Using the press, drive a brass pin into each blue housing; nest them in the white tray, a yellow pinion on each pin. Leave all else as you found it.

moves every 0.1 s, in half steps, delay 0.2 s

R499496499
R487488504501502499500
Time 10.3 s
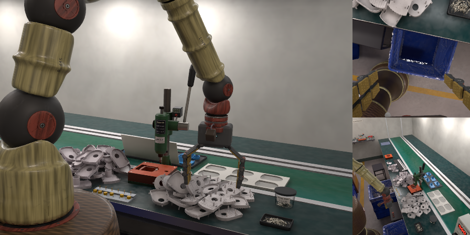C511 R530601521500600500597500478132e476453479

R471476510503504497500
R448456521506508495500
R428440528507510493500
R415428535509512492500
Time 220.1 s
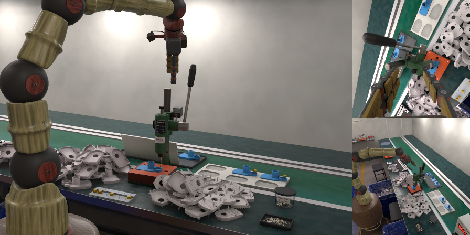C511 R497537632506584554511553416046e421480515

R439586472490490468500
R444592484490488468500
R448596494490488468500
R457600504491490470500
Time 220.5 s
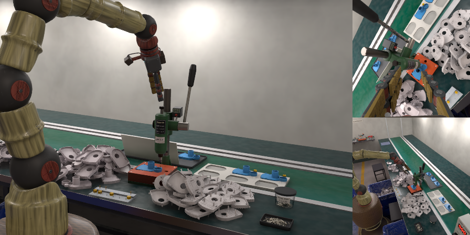C511 R484555626521584549528543414044e411481505

R464600514490490471500
R472600526491490473500
R476598536491490473500
R483598543491492476500
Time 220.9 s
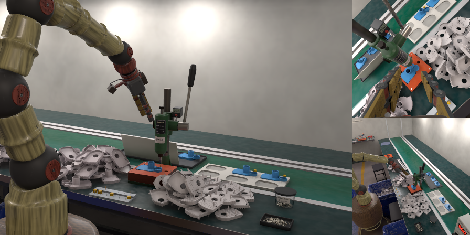C511 R475576628536582545543529414044e412484508

R488594549491492476500
R494594552492494477500
R495592551494494476500
R495586545494496479500
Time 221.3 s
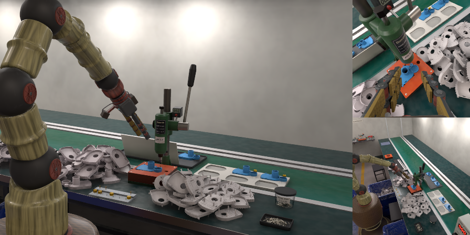C511 R472596637547577542551515415044e415492523

R494574541495496480500
R497554530496498484500
R501534518498498489500
R504512507
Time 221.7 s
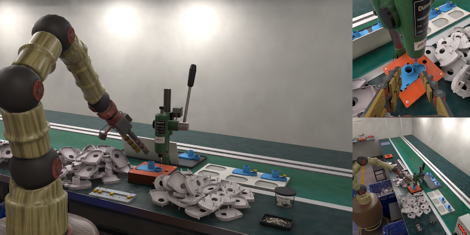C511 R470615648557572540555502417044e416504537

hold
hold
hold
hold
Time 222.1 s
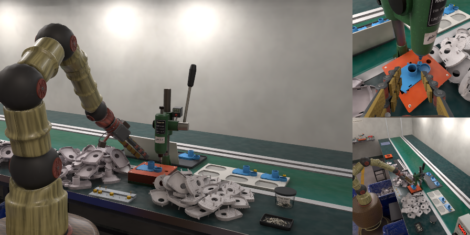C511 R470617649559570540556500417044e416506539

hold
hold
R506496497
hold
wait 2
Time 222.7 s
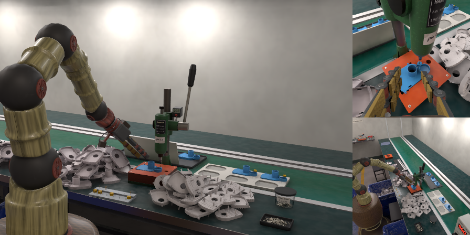C511 R470617649559570540556500417044e416506539

R511510503
R522524512
R532538517
R533536518
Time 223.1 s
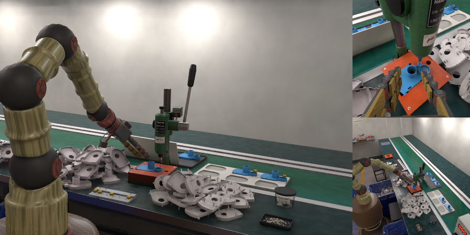C511 R473620650559570539555500417044e417507541

R526530514
R519518509
R510508505
hold
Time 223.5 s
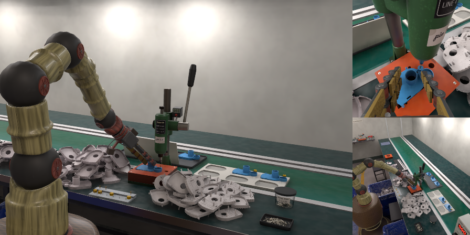C511 R478626654559571539555500417044e420512547

hold
R500496497500500500472
hold
hold
hold
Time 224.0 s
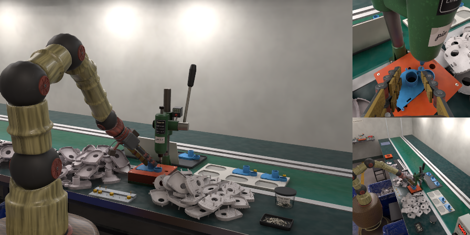C511 R479627654559570539555500417044e420512547

hold
hold
hold
hold
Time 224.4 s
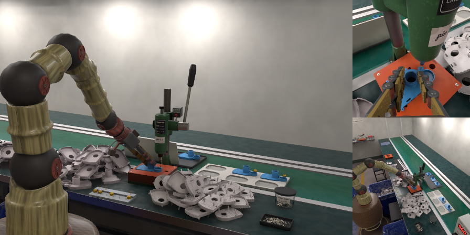C511 R479627654559570539555500417028e420512547

hold
hold
R501488499497500503500e503498503
R500480497497500506500
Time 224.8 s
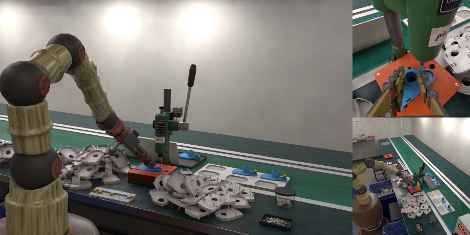C511 R479627654559571539555500417028e420512547

R486476488
R468478475500500500500
R449468454500496497500
R436450431500492497500
